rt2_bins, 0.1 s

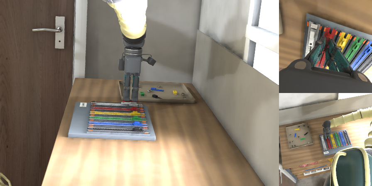R 570 -378 71, 1 0 -100, -55 -84 -1, 12. Base. Camera -391 -1676 509, 59 77 -26, 80 -60 6

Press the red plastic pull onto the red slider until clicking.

0 128 127 127 128 128 128 254 128 128 128
